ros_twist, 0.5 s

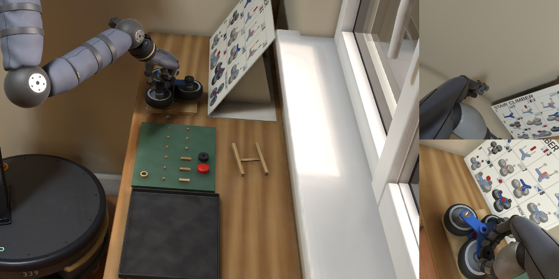R 401 -193 839, 0 1 -100, 92 39 1, 19, tips 15 29 124, 23 61 125, 7 64 125, -9 41 58, -21 41 52. L 610 -23 1312, 0 0 -100, -100 0 0, 96, tips 15 12 123, 21 -106 124, 4 -106 125, -13 -107 122, -28 -104 102. Camera 110 -1605 1815, 24 74 -63, 97 -24 8

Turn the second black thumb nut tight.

right_twist: {linear: {x: 0.000, y: -0.002, z: 0.000}, angular: {x: -0.01, y: 0.00, z: -1.70}}
right_gripper: {position: 0.004}
right_thumb: {thumb_x: 0.000, thumb_y: 0.000, thumb_z: 0.000}
right_index: {index_x: 0.000, index_y: 0.000, index_z: 0.000}
right_middle: {middle_x: 0.000, middle_y: 0.000, middle_z: 0.000}
right_ring: {ring_x: -0.002, ring_y: 0.001, ring_z: -0.002}
right_little: {little_x: 0.000, little_y: 0.000, little_z: 0.000}
left_twist: {linear: {x: 0.000, y: 0.000, z: 0.000}, angular: {x: 0.00, y: 0.00, z: 0.00}}
left_gripper: {position: 0.096}
left_thumb: {thumb_x: 0.000, thumb_y: 0.000, thumb_z: 0.000}
left_index: {index_x: 0.000, index_y: 0.000, index_z: 0.000}
left_middle: {middle_x: 0.000, middle_y: 0.000, middle_z: 0.000}
left_ring: {ring_x: 0.000, ring_y: 0.000, ring_z: 0.000}
left_little: {little_x: 0.000, little_y: 0.000, little_z: 0.000}
